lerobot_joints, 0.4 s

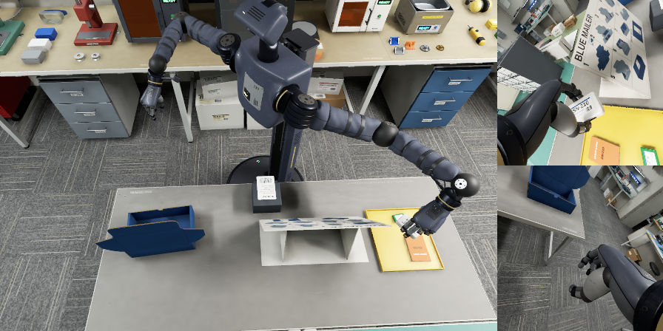R joints 72 83 -76 128 75 -54 19, 447 -281 183, 0 0 -100, 87 50 0, 25, tips 15 19 124, 15 75 126, 6 44 74, -10 40 66, -21 39 60. L joints 108 140 -77 66 102 -95 -71, -21 739 210, 0 1 -100, -100 -3 0, 46, tips 15 -16 124, 23 -77 125, 6 -77 125, -10 -43 56, -22 -42 51. Torso joints 699. Base. Camera 668 736 1186, -32 -45 -83, -81 58 0
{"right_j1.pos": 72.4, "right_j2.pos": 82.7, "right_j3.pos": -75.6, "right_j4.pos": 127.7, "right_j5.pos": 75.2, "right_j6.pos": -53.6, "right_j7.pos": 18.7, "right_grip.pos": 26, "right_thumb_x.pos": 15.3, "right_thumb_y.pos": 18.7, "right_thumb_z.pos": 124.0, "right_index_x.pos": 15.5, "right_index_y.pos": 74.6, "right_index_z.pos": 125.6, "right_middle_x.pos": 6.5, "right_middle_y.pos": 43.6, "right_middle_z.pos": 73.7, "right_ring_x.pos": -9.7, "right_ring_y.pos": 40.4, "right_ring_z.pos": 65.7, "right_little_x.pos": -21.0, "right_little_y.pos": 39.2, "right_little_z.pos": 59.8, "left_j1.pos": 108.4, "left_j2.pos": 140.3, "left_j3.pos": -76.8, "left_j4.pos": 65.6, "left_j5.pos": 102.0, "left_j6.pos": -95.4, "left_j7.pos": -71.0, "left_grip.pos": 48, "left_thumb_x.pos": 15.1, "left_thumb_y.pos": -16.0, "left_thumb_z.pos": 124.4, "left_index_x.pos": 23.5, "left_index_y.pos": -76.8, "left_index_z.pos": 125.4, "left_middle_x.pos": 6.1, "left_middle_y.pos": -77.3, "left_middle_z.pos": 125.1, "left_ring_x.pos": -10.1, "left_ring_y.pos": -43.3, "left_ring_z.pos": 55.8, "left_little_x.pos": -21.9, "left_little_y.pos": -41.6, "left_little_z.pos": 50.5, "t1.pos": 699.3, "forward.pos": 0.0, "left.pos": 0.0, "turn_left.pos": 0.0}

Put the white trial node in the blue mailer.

{"right_j1.pos": 72.4, "right_j2.pos": 82.7, "right_j3.pos": -75.6, "right_j4.pos": 127.7, "right_j5.pos": 75.3, "right_j6.pos": -53.6, "right_j7.pos": 18.6, "right_grip.pos": 26, "right_thumb_x.pos": 15.7, "right_thumb_y.pos": 18.9, "right_thumb_z.pos": 124.1, "right_index_x.pos": 15.4, "right_index_y.pos": 74.6, "right_index_z.pos": 125.5, "right_middle_x.pos": 6.5, "right_middle_y.pos": 44.1, "right_middle_z.pos": 73.0, "right_ring_x.pos": -9.7, "right_ring_y.pos": 40.3, "right_ring_z.pos": 65.7, "right_little_x.pos": -21.5, "right_little_y.pos": 39.3, "right_little_z.pos": 59.3, "left_j1.pos": 99.6, "left_j2.pos": 140.4, "left_j3.pos": -65.3, "left_j4.pos": 77.2, "left_j5.pos": 109.3, "left_j6.pos": -100.9, "left_j7.pos": -57.8, "left_grip.pos": 33, "left_thumb_x.pos": 17.9, "left_thumb_y.pos": -48.1, "left_thumb_z.pos": 116.1, "left_index_x.pos": 21.8, "left_index_y.pos": -60.4, "left_index_z.pos": 122.4, "left_middle_x.pos": 6.2, "left_middle_y.pos": -61.1, "left_middle_z.pos": 120.9, "left_ring_x.pos": -10.4, "left_ring_y.pos": -42.7, "left_ring_z.pos": 56.1, "left_little_x.pos": -21.3, "left_little_y.pos": -41.2, "left_little_z.pos": 51.4, "t1.pos": 698.8, "forward.pos": 0.0, "left.pos": 0.0, "turn_left.pos": 0.0}
